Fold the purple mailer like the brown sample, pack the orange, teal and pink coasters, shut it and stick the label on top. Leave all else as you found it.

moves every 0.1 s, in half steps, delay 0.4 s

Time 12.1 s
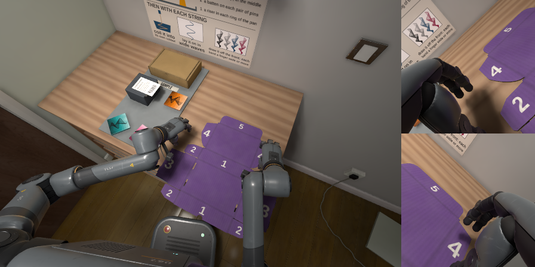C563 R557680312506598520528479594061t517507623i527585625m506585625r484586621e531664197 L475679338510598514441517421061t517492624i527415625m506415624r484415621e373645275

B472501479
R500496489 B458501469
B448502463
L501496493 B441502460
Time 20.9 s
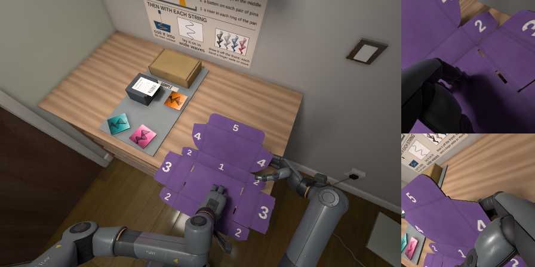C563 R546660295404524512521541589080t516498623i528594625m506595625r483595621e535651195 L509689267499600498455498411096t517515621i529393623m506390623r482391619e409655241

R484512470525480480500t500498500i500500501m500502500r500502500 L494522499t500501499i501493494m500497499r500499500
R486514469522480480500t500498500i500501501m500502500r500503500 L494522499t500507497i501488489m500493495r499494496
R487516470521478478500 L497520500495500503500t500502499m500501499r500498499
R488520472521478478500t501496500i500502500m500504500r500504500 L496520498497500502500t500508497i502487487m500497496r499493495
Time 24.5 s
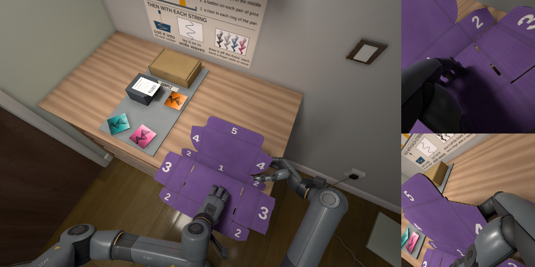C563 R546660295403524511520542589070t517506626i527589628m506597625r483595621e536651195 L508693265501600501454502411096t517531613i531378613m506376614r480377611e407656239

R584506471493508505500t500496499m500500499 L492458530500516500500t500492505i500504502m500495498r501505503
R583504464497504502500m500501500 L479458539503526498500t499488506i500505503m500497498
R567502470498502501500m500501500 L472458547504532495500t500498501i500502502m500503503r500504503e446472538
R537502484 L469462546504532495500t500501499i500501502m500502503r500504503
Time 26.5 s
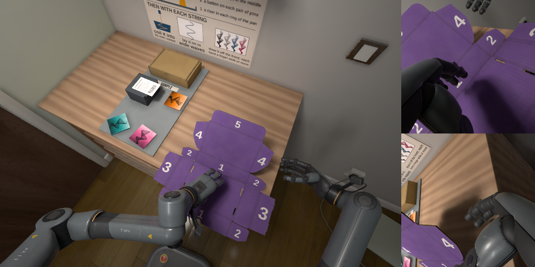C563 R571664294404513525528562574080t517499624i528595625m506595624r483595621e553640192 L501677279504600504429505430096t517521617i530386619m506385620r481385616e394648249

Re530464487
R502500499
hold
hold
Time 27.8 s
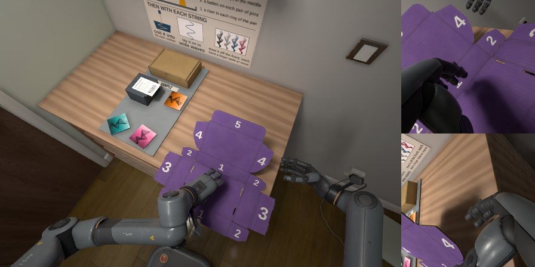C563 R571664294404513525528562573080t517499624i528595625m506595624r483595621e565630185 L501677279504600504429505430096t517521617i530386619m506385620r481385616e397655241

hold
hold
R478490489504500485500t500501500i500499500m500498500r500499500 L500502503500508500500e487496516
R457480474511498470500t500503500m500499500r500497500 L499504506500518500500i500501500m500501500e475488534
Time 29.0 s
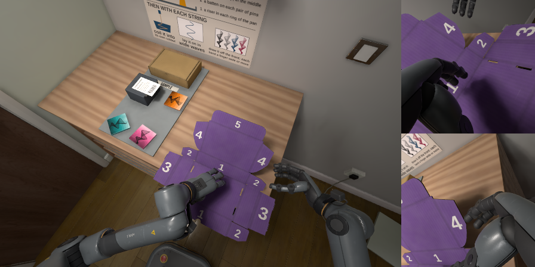C563 R558661286412540527544542580071t517505624i528591625m506592624r483591621e570629164 L501678281504600503418505444096t517520617i530387619m506386620r481386617e402660232

R444518468515496465500t500505500i500496500m500498500 L499504508500520500500t500497501i500501500m500500499
R444520468514496464500t500503500m500495500r500496500 L500506507498520501500t500499501i500500501m500501501r500500501
R444520468514498464500i500496500m500495500 L499504506498520501500i500501500
R444520468514498464500t500502500i500496500m500495500r500496500 L499504506500522500500r500501501
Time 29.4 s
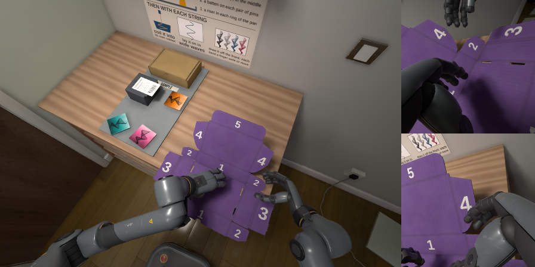C563 R547665279425559530551522583066t517507624i527589625m506590624r484588621e570627153 L501679282504600502409504458096t517519618i530388620m506386621r481387617e400658236

R444520468514498464500t500501500i500499500m500501500 L497504507500522500500
R444520468514498464500t500506500i500497500m500499500r500497500 L499504508500522500500m500501500
R444522468512498465500t500502500i500496500m500496500 L500504507498520501500
R446522467512498465500i500498500m500498500r500497500 L499504506498520501500t500499500i500501500r500501500
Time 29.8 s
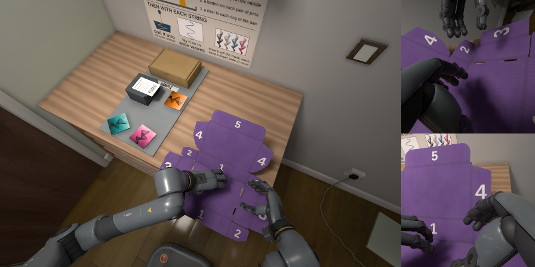C563 R535669273441573535551500586059t517510624i527586625m506585624r484584621e565635145 L501680284503600501404503472096t517518619i530388620m506387621r481387618e399656240

R446520467514496464500t500506499i500495500m500496500 L499502506500520500500
R444522468514496464500t500503500m500496500r500496500 L499504506500522500500i500501501m500501501r500501501
R444522468514498464500t500503500i500496500m500495500e428528463 L500504507500522500500t500497501i500499500m500501500
R444524468514498464500t500502500m500499500r500496500 L500506507498522501500t500499501m500501501r500501501
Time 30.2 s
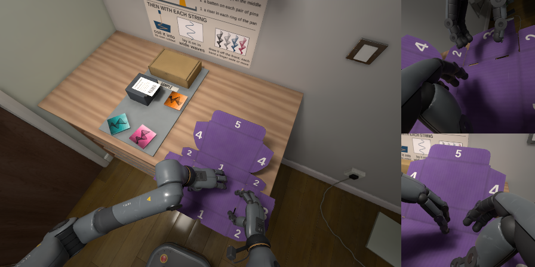C563 R524674266462582542547478585053t517514624i527582625m506583625r484581621e552647137 L501681285503600501401503488096t517518619i530389620m506388622r481388618e399653244

R446524467512496465500t500508499i500495500m500498500 L499504506498520501500
R446524467511498463500t500503500m500495500r500497500 L499504506501520502500t500495502i500503502m500502501
R446522467514498464500t500502500i500497500m500498500e425502462 L500504507501520502500t500499500i500501500m500501500
R448520471513496466500t500499500m500498500 L499504506500520500500t500501500i500501501
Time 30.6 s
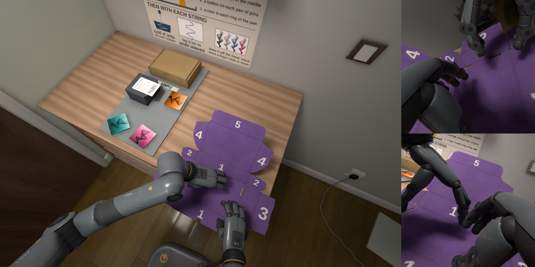C563 R512678259484585550537458583045t517517624i526578625m506578625r485577621e536654129 L501682287503600500400503504096t517517619i530389621m506389622r482389619e400651247

R467514481508496480500m500499500 L498502504500512500500t500503499m500499500
Rm500498500
L501500502
R501500502500500500500
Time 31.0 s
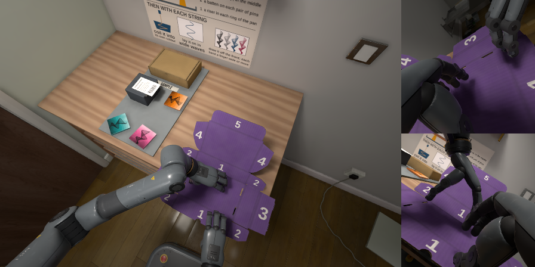C563 R501683252506582558522443579036t517521623i526573625m506575625r485574621e519656120 L501683288502600500402502520096t517513621i529390622m506390623r482389619e402648251

hold
hold
R499520506497500500500 L505516507
R501540512494500502500 L508532511
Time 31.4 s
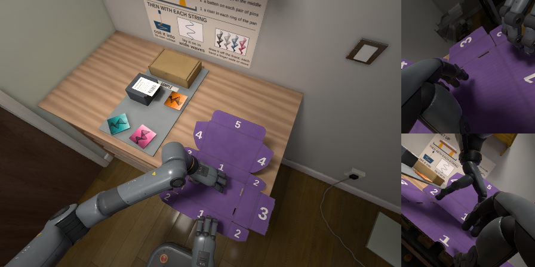C563 R497685250512579561516438577036t517521623i526573625m506573625r485574621e516656118 L500683288502600500403502525096t517516620i530390622m506389623r482389619e402647252

R506540523 L506534513
R512528531496498501500 L503528508
R513516532 L502522503
R513506530500500500500 L500522500
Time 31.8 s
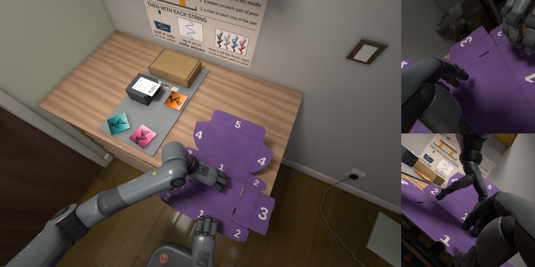C563 R497686250512579560516439577036t517521623i526573625m506573625r485574621e516656119 L501684289502600500403502525096t517516620i529390622m506389623r482389619e403647252

R509502520 L500526500
R507498510t500499500i500499500r500499500 L500532500
R505484507t500502500m500499500
R505468507t500500501m500499500r500498500 L496532501
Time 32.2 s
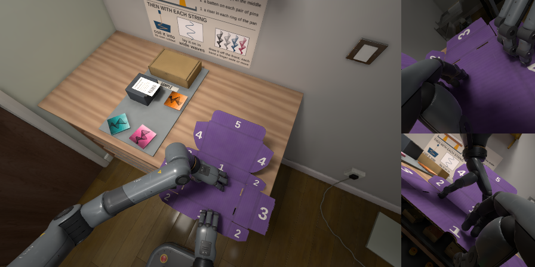C563 R499693256511581558515441580036t517521623i526573625m506573625r485574621e516660125 L502690291503600500403503525096t517516620i529390622m506390623r482389619e405647251

R506462508t500505500i500497500r501494500
R505460511t500511498i500495499m500498499 Lm500498501
R507460514498500501500t501518497i499493498m500497499 L494532499t500498501
R512462521t500514498i500496499 L493532497t500497501
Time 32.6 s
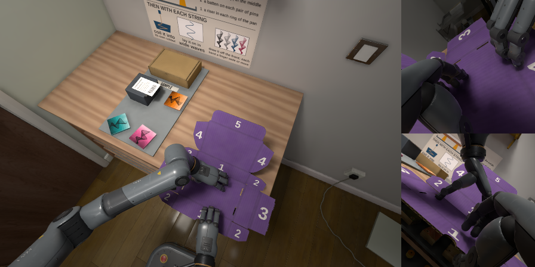C563 R500691258511581558516441579038t517518623i526572625m506573625r485573621e516660127 L502690291504600501403504525096t517518620i529390622m506391622r482389619e405647251

R515468529496500501500t501514497i500497499 L492532496m500497502
R517474535493500500500t500510498i500499500 L493532493496500505500
R519484538493500500500t500513497i500499500 L492532491
R521494541494500502500t500509498i500501500 Lt502497501
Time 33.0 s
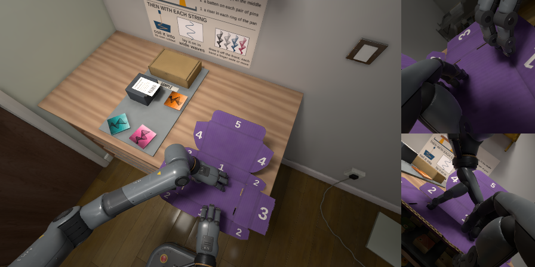C563 R501683260511581558516441579033t517520623i525568624m506571624r486567621e517661128 L502690291504600501403504525096t517518620i529390622m506391622r482389619e405648251

R523506540494500502500t500512498i500499500e524504542 L494534492
R522514538494500502500t500505499i500502500m500501500e522502538 Lt504498501
R520524532493500500500t500502500i500503501m500502501e516502533
R517526527493502500500t500506499i500500501m500498500r500499500 Lt505498501
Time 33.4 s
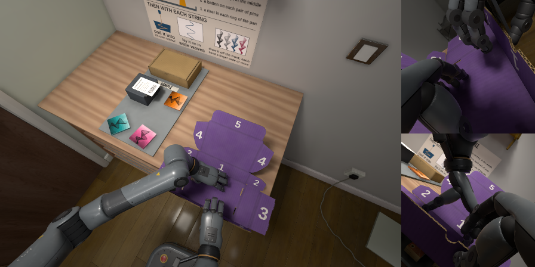C563 R504678265511583555516444581029t517522623i525565623m506569624r486567621e522662135 L502690290505600501403504524096t515517620i529390622m506389623r482389619e404648251

R513522518494502502500t500507499i500498500r500497500
R507514510494500502500t499508499r500500499 Lt506498501m500501500
R500504497487500502500t499510498i500497499m500499500r500501500 Li500499499
R492494486476500504500 Lt507498501
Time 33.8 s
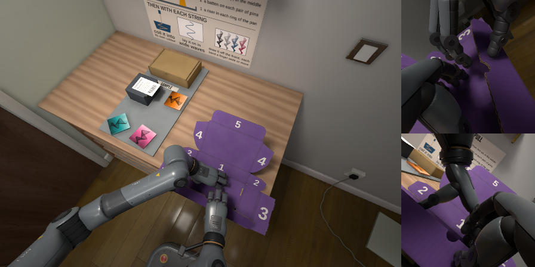C563 R507680272510585551516448584029t518523623i525566624m506570624r486567621e526663143 L502690290504600501403504524096t514516620i529390622m506388623r482389619e404648250

R487494478476498504500t500505499i500499500m500500501 L494532492t507498501m500502501
R486498476481496504500t500497501i500505501m500504501r500503500 Lt507497501
R490506475484496501500t500491501i501509501m500507501r499506500 Lt508498501m500502502
R491510477487496502500t499492501i501507501m500504500r500504500 Lm500503502
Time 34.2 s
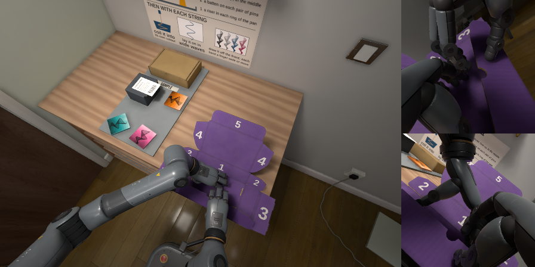C563 R507681272509588546518453586023t518526623i525564624m506567623r486566621e527663145 L502690290504600501403503524096t515516620i529391622m506388622r482389619e404648251

R491510477490498502500t499489501i501508501m500507501r499507500 Lt505498501m500501501
R492508479491498501500m500505500 Lt502494502i500503501m500502501
R495506486t500495500m500504500 Lt501489503i500505502m500503501
Rt500499500 Lt501487504i500506502m500504501
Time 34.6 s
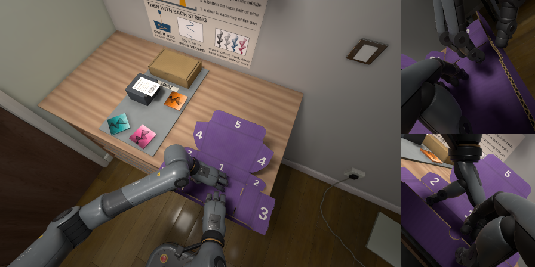C563 R504680266506594533517466593026t518527623i525568624m506570624r485569621e530663147 L502690290504600501403503524096t515517620i529390621m506388622r482389619e404648251

R500502503498500501500t500501500 Lt502486504m500505501
hold
hold
Li500503501
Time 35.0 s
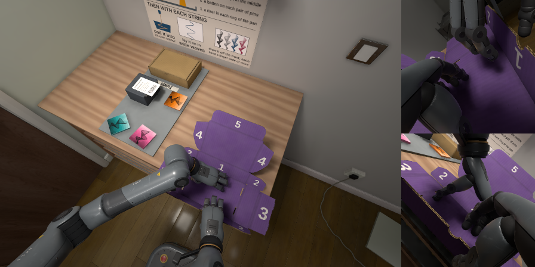C563 R502681262505596528515472595043t517517624i526575625m506576625r485576621e530662144 L502690290503600501403503524096t515517620i529392622m506388622r482389619e404648251

hold
R505502507
R506504508 Lt503488504i500502501
Lt503489503m500504502
hold
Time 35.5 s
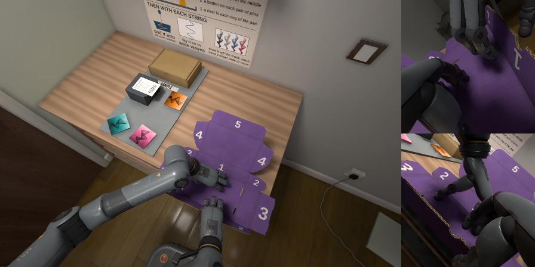C563 R502681261504596527515472595042t517517624i526575625m506576624r485576621e530662145 L501690290503600501403503524096t513516620i529394623m506388621r482389619e404648251

Lt503491503i500501500
Lt503493503i501500500m500503502
R503502505496500501500t500496500i500504500m500504500r500504500 L497524495t503493502
R506500508488500504500t500495500i501505500m500505500r500505500 L497502495t503492502
R508498511482500505500t500497500i500504500m500503500r500503500 L493480497497496502500t503489503i500503501m500505502r500503501
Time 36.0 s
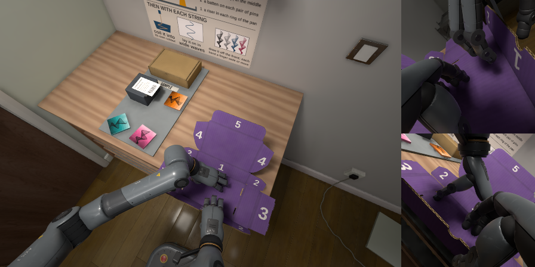C563 R502681262504596527516472595042t517517624i526575625m506576624r485576621e530662145 L501690290503600501403503524096t513515620i529394623m506388621r482389619e404648251

R510496510479500505500t500493500i501507500m500507500r499507500 L483462500497486500500t503486503i500506501m500506501
R507496507478500503500t500497500i500503500m500503500r500503500 L468452503499476498500i500505502m500504501r501506501
R505496507478500503500t500492500i501508500m500508500r499508500 L453454503500470497500t501487503i499508503m500509502
R502498506485500503500t500492500i501507500m500507500r499507500e508498533 L463470504500476497500t500508499i500501501m500502501r500503501
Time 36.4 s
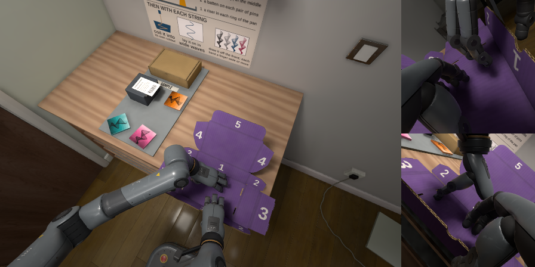C563 R503681263503598522516478596049t517514624i526579625m506580624r484580621e530663147 L501689289502600500403502524096t515511621i529394623m506389623r482389619e404648251

L484490501i500497500
Lt500512498
Lt500506499m500499500
R502500499
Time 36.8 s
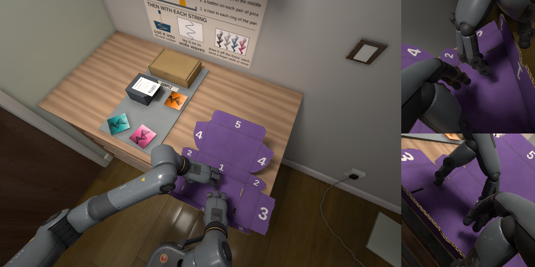C563 R504681264500600507516493598061t517508624i527586625m506586625r484586621e531663157 L494680290504600500400504507082t517497625i528401626m506397624r482395621e396649249

Li500499500
L497500500
R499500498497500500500 L494496499500496500500
R499498498496500501500t500497500i500504500m500504500r500504500 L488492501500490500500i500503501m500503500r500502500
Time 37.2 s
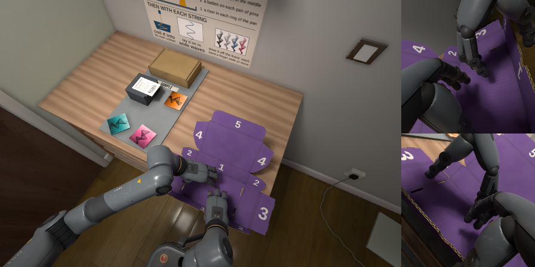C563 R505681265499600506516495598071t516503624i527590625m506590624r484590621e532663158 L493679290504600500400504504096t517510623i529397624m506396624r482396621e394650248

R501496502490500502500t500495500i501505500m500505500r500505500 L474484501499480498500t500498500r500503500
R505496507482500503500t500497500i500503500m500503500r500503500 L461476500500470497500i500505500m500505500r500504500
R506496508479500505500t500493500i501507500m500507500r499506500 L457476501500464497500t500497501r500504500
R507496510479500505500t501497500i500504500m500504500r500504500 L461482500499464496500t500495501i500499500m500501500r500505500
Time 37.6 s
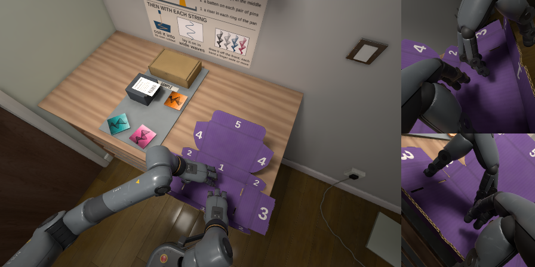C563 R505681264499600504516496599071t516503624i527590625m506590624r484591621e532663159 L492679290504600500400504502096t517510623i529396624m506396624r482396621e393650247

R507498510479500505500t501492499i501505500m500509500r499508500 L467490498498466497500t500489502i500501501m500502501
R508498509479500505500t501497500i500503500m500504500r500504500 L472494498499466498500t500494500i500504500m500504500r500503500
R508498509479500505500t500492498i501508498m500508500r499508499 L473496497499466498500t500498500i500504500m500502500r500502500
R507496510479500505500t500498500i500503500m500502500r500502500 L474496498500468497500t500503499i500497499
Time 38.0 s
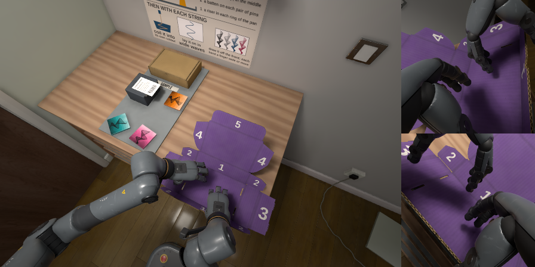C563 R506680265496600492516509598085t516496624i528597625m506597625r483597621e532662165 L484674290506600501402506480090t517508623i528402625m506400624r483400621e387652242

R507496510479500505500t500494498i501506498m500506499r499507498 L474496498500468497500t500499500i500500499m500503500r500503500
R508500509478500503500t500498499i500501500m500501500r500501500 L473496497500466497500t500497499i500503499m500505500r500504500
R507508507482500503500t500494497i501506497m500506498r499506498 L473498497499466498500t500496500i500503500
R506516505487500502500t500489495i501509495m500510495r499509495 L473498497499466498500t500496500i500503500m500505500r500504500
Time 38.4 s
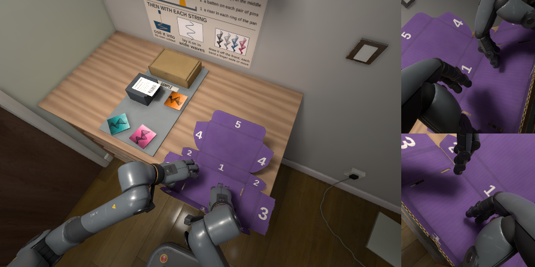C563 R507679267493597476516525596096t517490623i529604624m506605625r482604621e532661174 L478673290508600502411508456081t517501624i528404626m506403625r483404621e382656235

R502524503t500490495i501510494m500510494r499509495 L473496497500468497500t500499500i500501500m500501500
R500528500t500499499i500502499m500501499r500501499 L473496497500468497500t500495500i500503500r500504500
R500526497506498498500t500499499i500502499m500501499r500502499 L473496497499466498500t500499500i500501500m500502500r500502500
R503522498513494498500t500500499i500498501m500498501r500499501 L476498497499468498500t500498500i500504500m500503500
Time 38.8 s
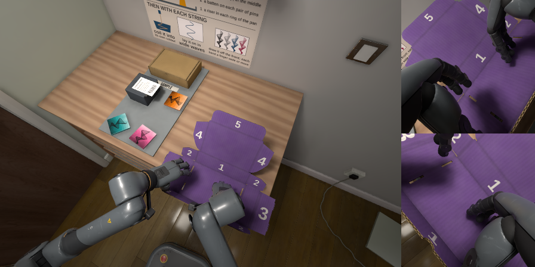C563 R509680268490592462515539591096t517485621i529607623m506609624r482609620e531659183 L472672289509600504424509435076t517498624i528405625m506407625r483408621e380659227

R505524494518490497500t500501500 L486500498499480498500
R507526493518486497500t500502501i500498501m500500502r500498501 L496500501500494500500i500504500
R508526494513484498500t500504502i500498501m500503500 Lt500496500i500501500m500501500
R509524496507482500500t500508503i500495502m500503500 Lt500489500i500503500m500503500
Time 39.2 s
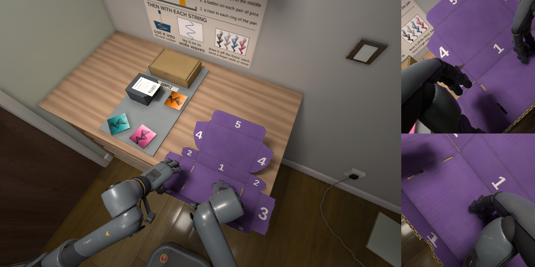C563 R509684268492593464514537592096t517480618i530614619m506613620r481614617e531659182 L466671289510599506443511418070t517495624i528407625m506409625r484411621e380662220

R512522496503480500500t500514504i500492503m500501500r501495503 Lt499500500i500501500m500501500
R513522498500478500500m500502500 Lt500503500
R513522498498478501500t499505502i500499501m500504500 Lm500499500
R515522497498478501500t499499500i500502499r500498501 Lm500499500
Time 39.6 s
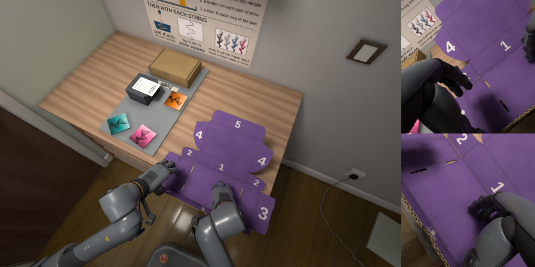C563 R510687268497597478505522597096t517481618i530612620m506610621r481613617e534661173 L465671288510599507448511415065t517493624i527411625m506412625r484411621e381662217

R515522497498478501500
R515522497498480501500t499499500i500501500m500504501r500499501
R510522498496486501500
hold
